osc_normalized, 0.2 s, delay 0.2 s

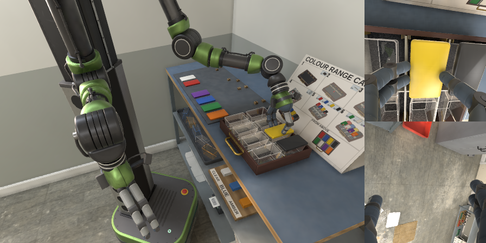R 294 -427 174, 46 -31 -83, 69 -47 56, 126, tips 0 -75 146, 12 74 147, -12 74 147. L 613 103 83, 9 -11 -99, 60 -79 14, 42, tips 0 30 145, 12 -30 146, -12 -30 146. Base. Camera 513 -628 643, -31 73 -60, 94 33 -9

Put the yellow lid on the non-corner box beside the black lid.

[0.000, 0.000, 0.000, 0.000, 0.000, 0.000, -1.00, 0.000, 0.000, 0.000, 0.000, 0.000, 0.000, 0.000, 0.000, 0.000, 0.002, 0.004, 0.002, 0.000, 0.000, 0.000, 0.13, 0.000, 0.023, 0.000, 0.000, -0.008, 0.000, 0.000, -0.008, 0.000, 0.000, 0.000, 0.000]
